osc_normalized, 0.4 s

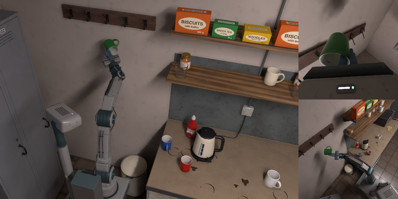R 653 193 687, 63 61 48, -63 76 -14, 8. Camera -873 -503 1577, 76 19 -62, 27 -96 3

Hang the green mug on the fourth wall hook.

[0.006, -0.002, 0.235, 0.000, 0.000, 0.000, 1.00]
